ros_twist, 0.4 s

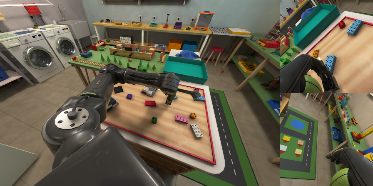R 357 -468 253, 0 0 -100, 100 0 0, 96, tips 15 -12 123, 21 106 124, 4 106 125, -13 107 122, -28 104 102. L 458 182 65, 0 0 -100, -96 -28 0, 26, tips 15 -25 124, 24 -66 125, 6 -66 125, -10 -42 56, -22 -42 51. Base. Head 44 45. Camera 79 54 486, 50 50 -71, 70 -71 0

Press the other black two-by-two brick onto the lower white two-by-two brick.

right_twist: {linear: {x: -0.001, y: 0.002, z: 0.001}, angular: {x: 0.00, y: 0.00, z: 0.00}}
right_gripper: {position: 0.096}
right_thumb: {thumb_x: 0.000, thumb_y: 0.000, thumb_z: 0.000}
right_index: {index_x: 0.000, index_y: 0.000, index_z: 0.000}
right_middle: {middle_x: 0.000, middle_y: 0.000, middle_z: 0.000}
right_ring: {ring_x: 0.000, ring_y: 0.000, ring_z: 0.000}
right_little: {little_x: 0.000, little_y: 0.000, little_z: 0.000}
left_twist: {linear: {x: -0.007, y: 0.234, z: 0.058}, angular: {x: -0.03, y: -0.02, z: -0.09}}
left_gripper: {position: 0.011}
left_thumb: {thumb_x: 0.000, thumb_y: 0.000, thumb_z: 0.000}
left_index: {index_x: 0.000, index_y: 0.000, index_z: 0.000}
left_middle: {middle_x: 0.000, middle_y: 0.000, middle_z: 0.000}
left_ring: {ring_x: 0.000, ring_y: 0.000, ring_z: 0.000}
left_little: {little_x: 0.000, little_y: 0.000, little_z: 0.000}
cmd_vel: {linear: {x: 0.000, y: 0.000}, angular: {z: 0.000}}
head: {pan: 0.00, tilt: 0.00}
